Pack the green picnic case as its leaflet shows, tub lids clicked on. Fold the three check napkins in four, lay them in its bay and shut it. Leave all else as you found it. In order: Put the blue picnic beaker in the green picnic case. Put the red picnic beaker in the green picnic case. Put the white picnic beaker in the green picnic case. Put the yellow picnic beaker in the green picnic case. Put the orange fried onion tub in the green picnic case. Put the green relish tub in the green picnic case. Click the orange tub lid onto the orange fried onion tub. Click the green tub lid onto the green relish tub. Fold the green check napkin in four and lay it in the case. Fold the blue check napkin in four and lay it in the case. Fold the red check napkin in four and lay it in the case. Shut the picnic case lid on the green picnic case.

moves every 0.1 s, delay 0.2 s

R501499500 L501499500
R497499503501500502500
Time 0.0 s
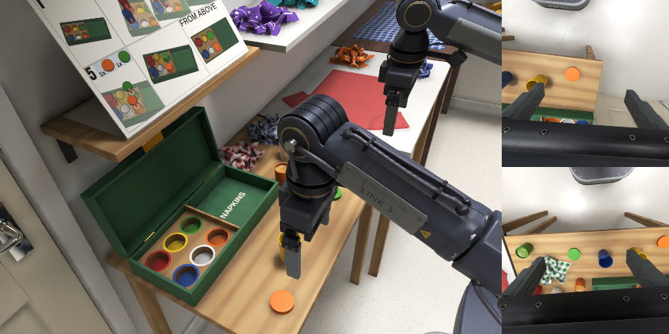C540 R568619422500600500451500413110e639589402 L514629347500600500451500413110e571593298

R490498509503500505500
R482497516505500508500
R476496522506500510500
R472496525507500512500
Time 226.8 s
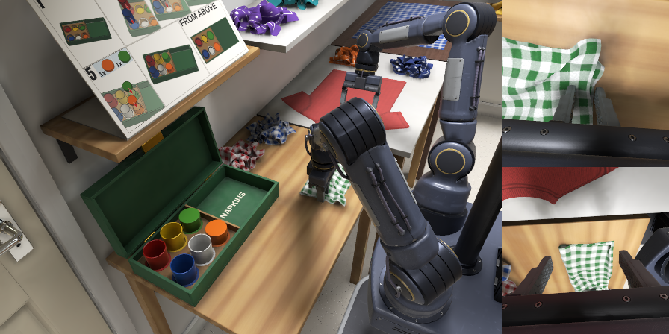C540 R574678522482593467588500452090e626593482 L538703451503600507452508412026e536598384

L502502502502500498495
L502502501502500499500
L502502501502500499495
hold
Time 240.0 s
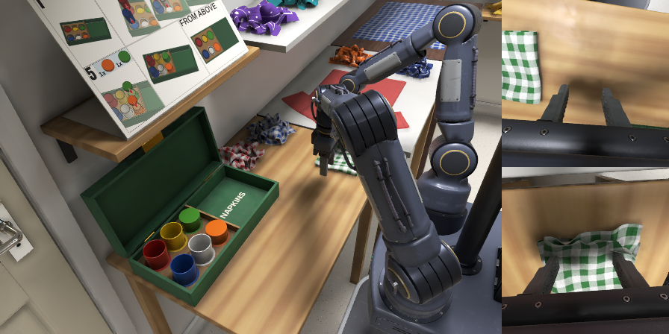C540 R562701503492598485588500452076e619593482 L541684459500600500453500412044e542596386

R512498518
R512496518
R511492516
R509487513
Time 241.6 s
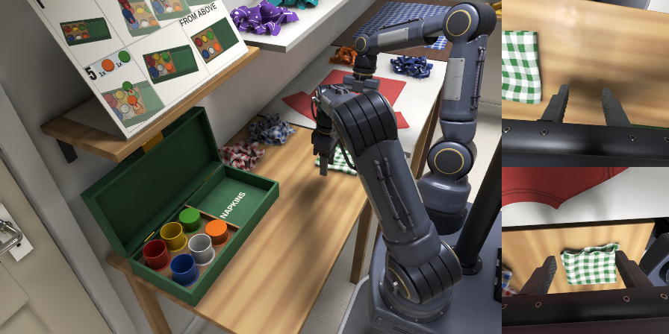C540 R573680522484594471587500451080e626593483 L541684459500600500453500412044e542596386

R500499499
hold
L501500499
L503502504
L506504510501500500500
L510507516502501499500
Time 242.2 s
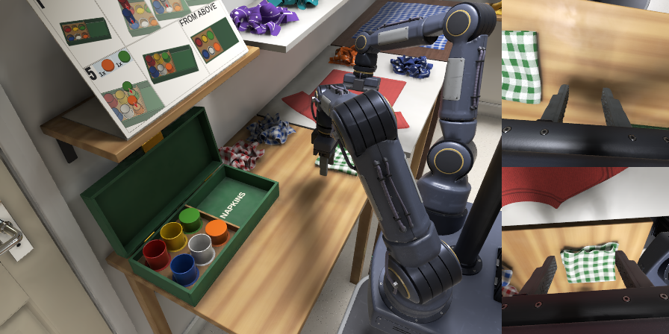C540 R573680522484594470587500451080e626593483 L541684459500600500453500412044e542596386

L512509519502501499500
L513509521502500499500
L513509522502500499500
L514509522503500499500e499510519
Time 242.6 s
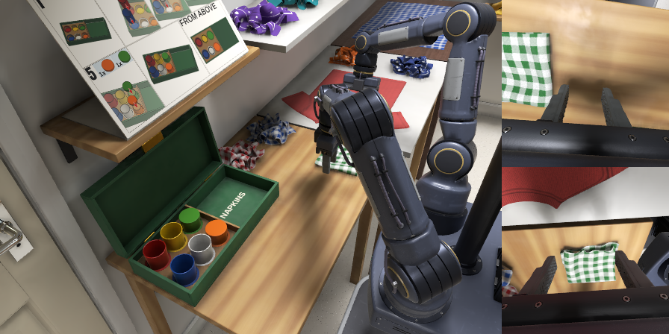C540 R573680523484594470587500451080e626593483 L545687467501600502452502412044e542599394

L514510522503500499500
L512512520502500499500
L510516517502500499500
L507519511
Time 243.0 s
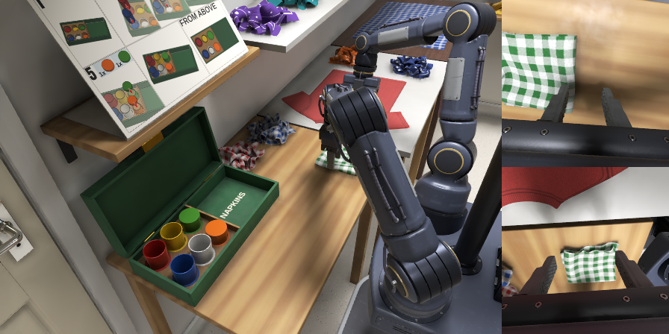C540 R573680522484594470587500451080e626593483 L549691475502600505452505412044e542602400

L505518506
L503514503
L502510501
L501505500
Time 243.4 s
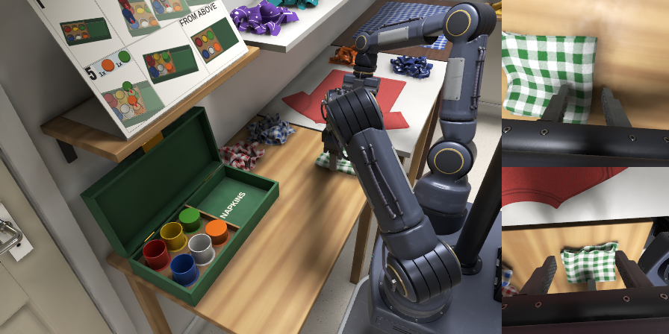C540 R573680522484594470587500451080e626593483 L552698481503600506452507412044e543606407

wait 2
L500499499
L500501499
L500502499
L500503499
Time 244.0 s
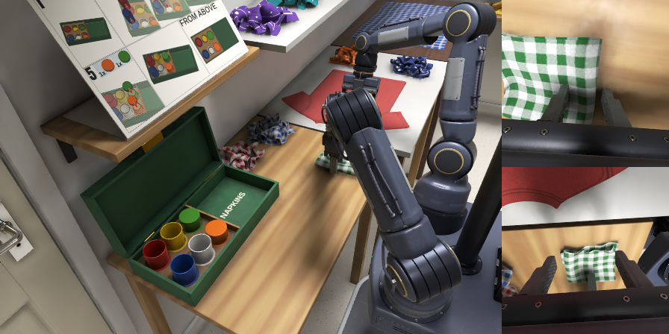C540 R573680522484594470587500451080e626593483 L552701482503600506452507412044e543607408

L500503499
L500503499
L500503499500501500500
L500503499
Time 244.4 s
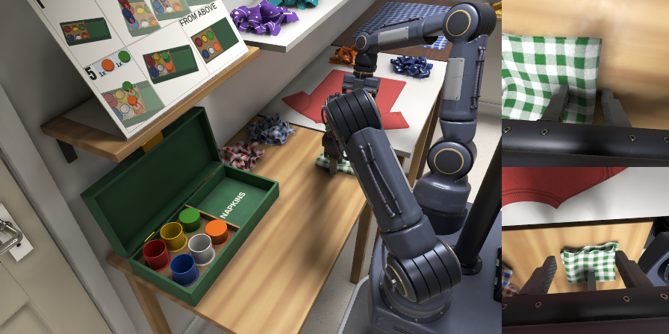C540 R573680522484594470587500451080e626593483 L552702482503600506452507412044e543608409

L501503499
L500499499
hold
hold
hold
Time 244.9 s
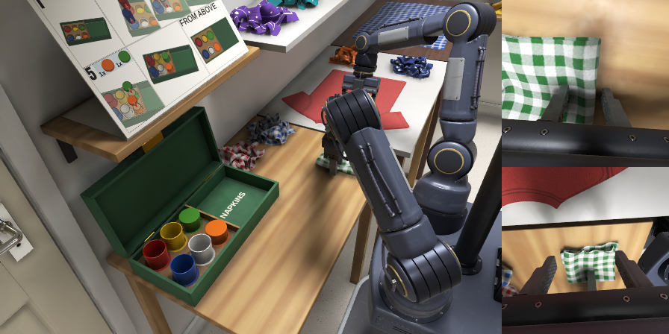C540 R573680523484594470587500451080e626593483 L552703482503600506451506413044e542608409

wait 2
L501500499
L501501500
L501503500
L501504500
hold
L501503499
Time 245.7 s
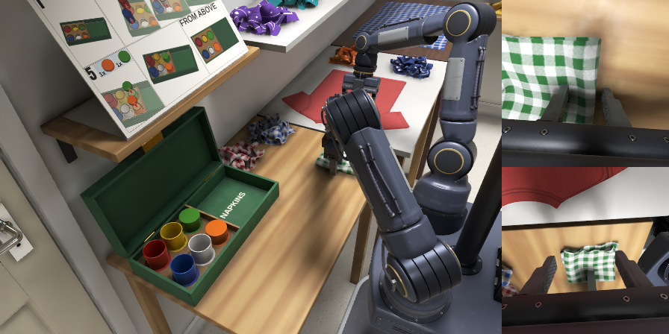C540 R573680522484594470587500451080e626593483 L552703482503600506451506413045e543608410

L501502500501500499495
hold
L501502500502500499490
L502502501
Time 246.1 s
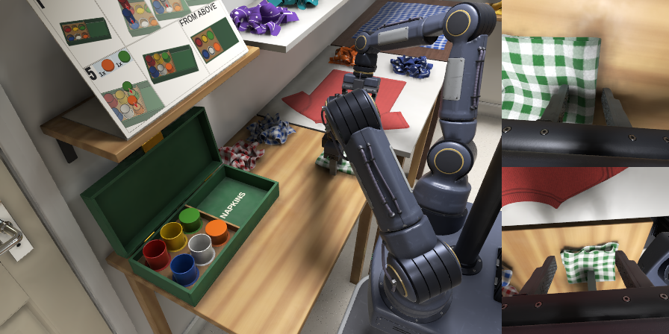C540 R573680522484594470587500451080e626593483 L552703482503600505451506413045e543608410

L503502502502500499495
L503502503
L503502502502500498493
L503502503
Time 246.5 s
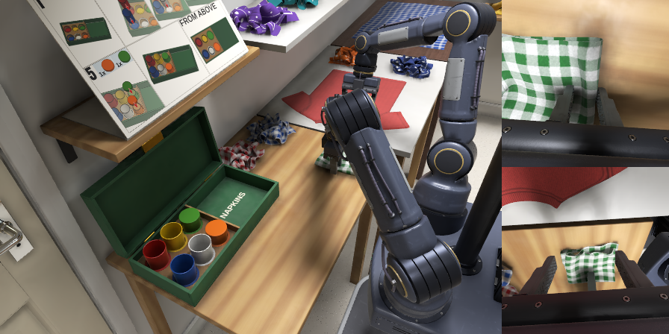C540 R573680522484594470587500451080e626593483 L552703482503600506452507413031e542608409

L503502502503500499496
hold
L503502502502500499494
hold
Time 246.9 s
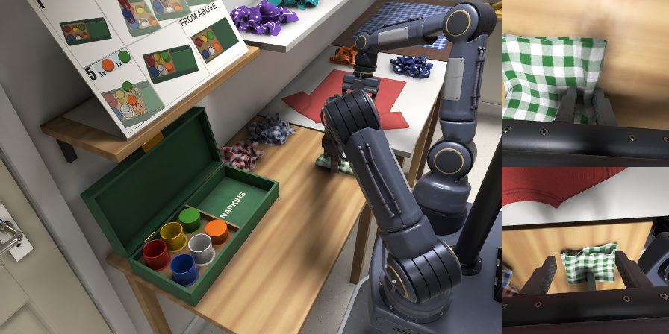C540 R573680522484594470587500451080e626593483 L552703482504600508452509413022e542608409

L502502502502500498495
hold
L501502500501500499496
L501502501501500500500
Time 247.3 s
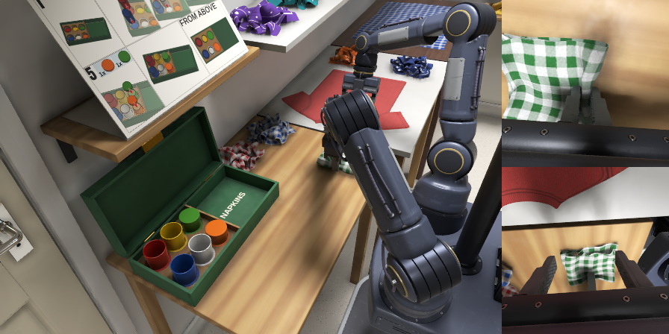C540 R573680522484594470587500451080e626593483 L553703483506599509452511413013e542608409

L502502501501500500495
L502502501501500499494
L501502499501500499495
L500503498
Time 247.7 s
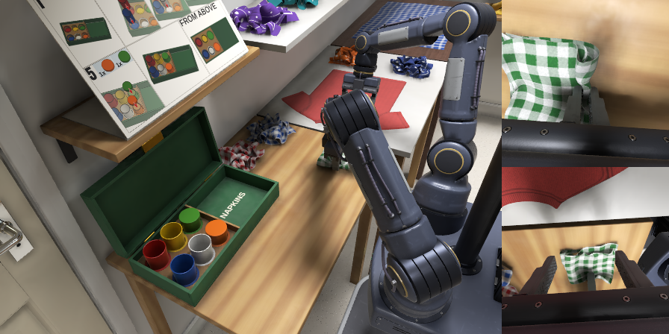C540 R573680522484594470587500451080e626593483 L553703484506599510452512413008e542608409

hold
hold
L501496499499500501500
L501492499498500502500
L501487500497500502500
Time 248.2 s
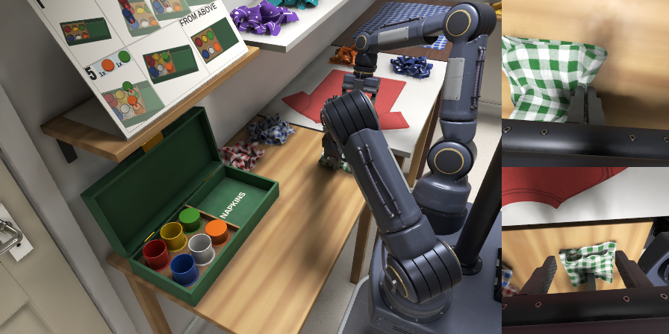C540 R573680522484594470587500451080e626593483 L553703484506599511452513413003e541608409

L501482501496500502500
L502478501496500502500
L502478501496500502500
L501478501496500503500
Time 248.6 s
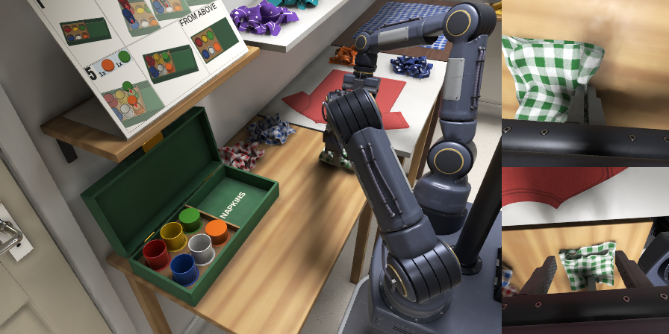C540 R573680523484594470587500451080e626593483 L554699484504600507452508413003e543608409

L501479501496500503500
L502484500497500502500
L501488500498500501500
hold
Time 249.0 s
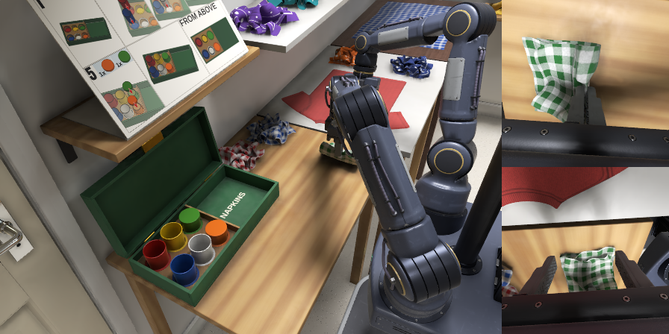C540 R573680522484594470587500451080e626593483 L554689485500600501452501413003e547607410

L500497499
L500499499
hold
L500499499
L500493498
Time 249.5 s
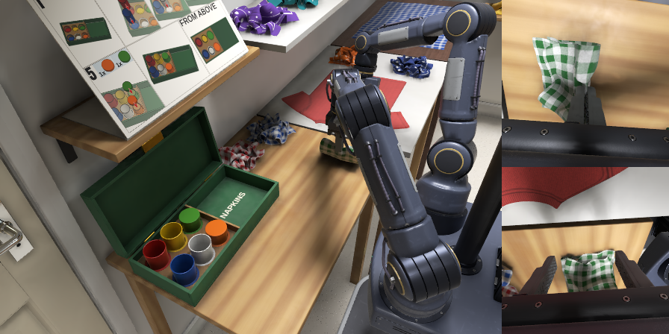C540 R573680522484594470587500451080e626593483 L554687485500600499451499413003e548607411

L499485498500501500500
L499476497500503500500
L498470496500504500500
L496467494501504500500
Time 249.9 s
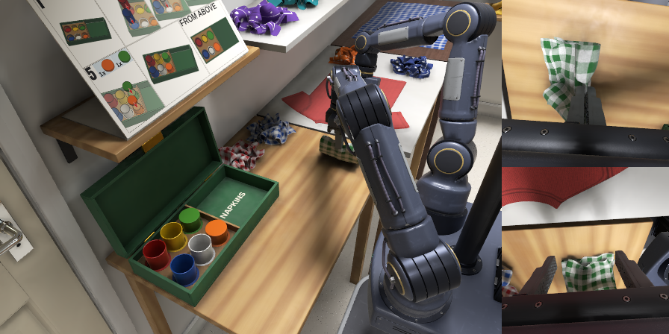C540 R573680522484594470587500451080e626593483 L554683485500600499451499413003e548606410

L493469491501505500500
L490475488500509501500
L488483485500513502500
L486490483500516503500
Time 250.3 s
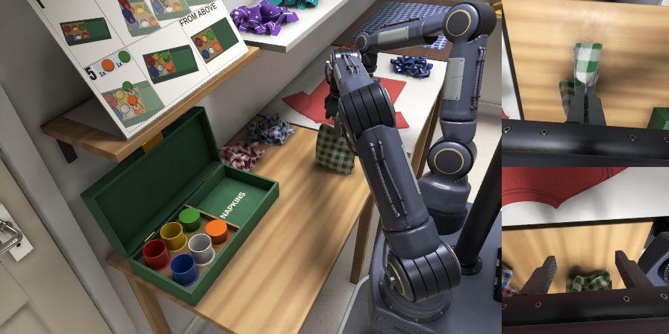C540 R573680522484594470587500451080e626593483 L551669482499600500443500418003e548602404

L484494481501517503500
L483497480500518503500
L482498479500518504500
L483499479500518504500
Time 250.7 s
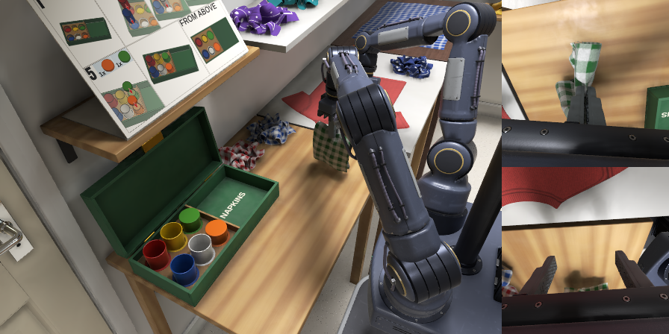C540 R573680522484594470587500451080e626593483 L546667476496600501427498432003e546600398

L482499479501517503500
L482499479501517503500
L482498479500517503500
L483498479500518503500
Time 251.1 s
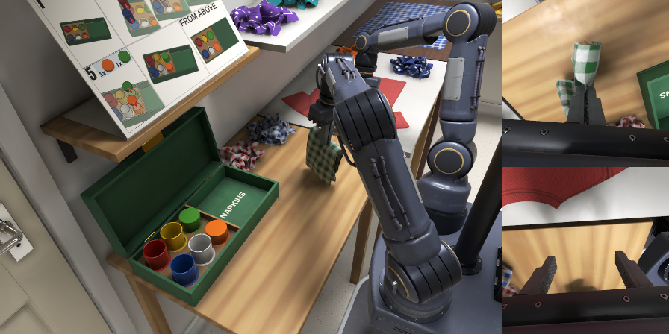C540 R573680522484594470587500451080e626593483 L539666467492600503412494452003e543597389

L482499479500518503500
L481499478500517504500
L479499476500517505500
L478499475499517505500
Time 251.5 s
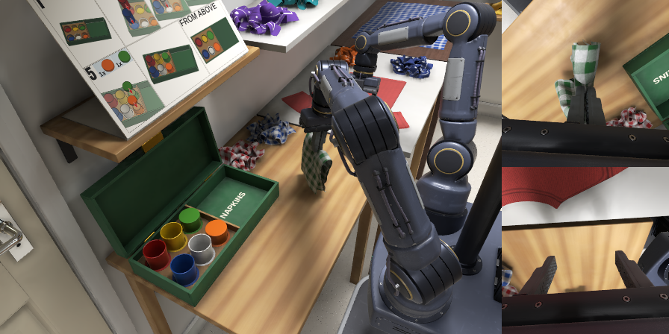C540 R573680522484594470587500451080e626593483 L532666459488599506403490476003e540595379

L477499474499517505500
L477499475499517505500
L477499474499517506500
L478499474498516506500
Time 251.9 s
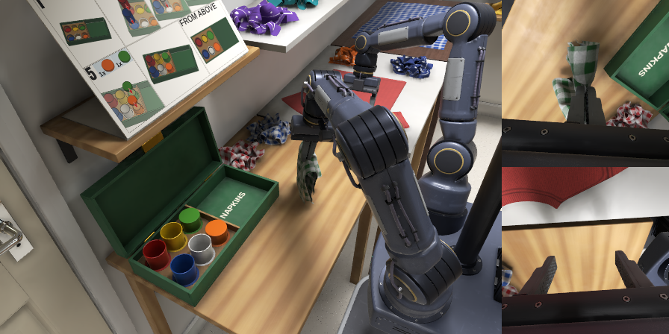C540 R573680522484594470587500451080e626593483 L523666448483598508401483500003e540594368

L478499474498516506500
L477500475499517505500
L477500475499517505500
L479499477499515505500
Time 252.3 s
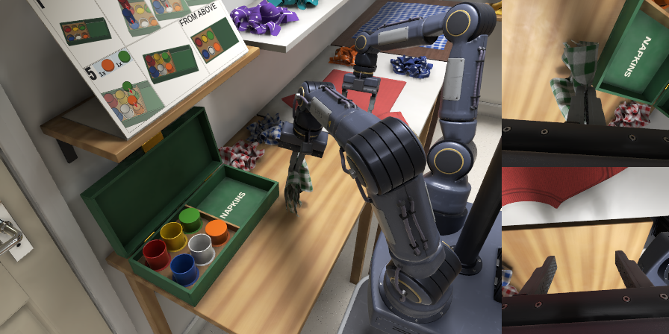C540 R573680522484594470587500451080e626593483 L514666438477597510406476524003e543593358

L483499480499513505500
L487500484499510504500
L490499489499508503500
L495499494
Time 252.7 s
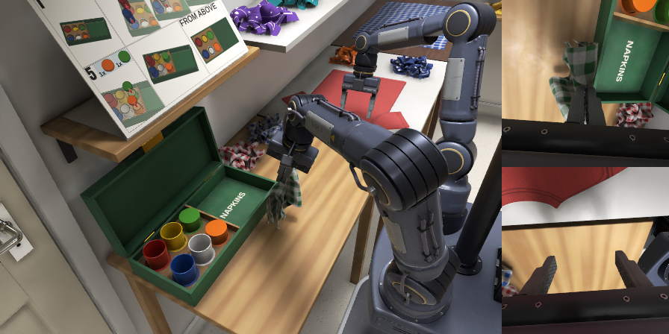C540 R573680522484594470587500451080e626593483 L506666428474595514415470543003e547592349

hold
hold
hold
hold
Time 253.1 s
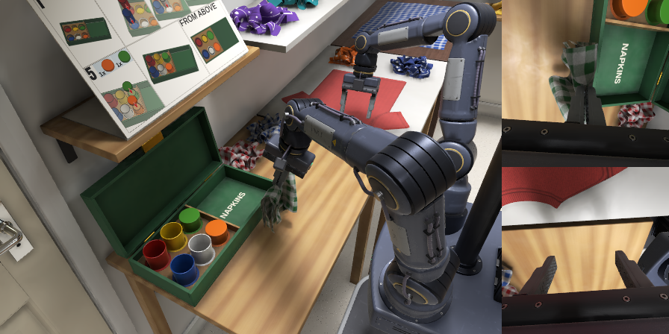C540 R573680522484594470587500451080e626593483 L504666426473595515418469548003e548592347

hold
hold
hold
hold
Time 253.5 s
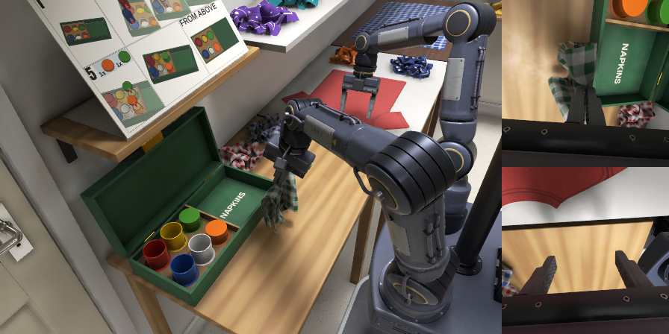C540 R573680522484594470587500451080e626593483 L504666426473595515418469548003e548592347

hold
hold
hold
hold
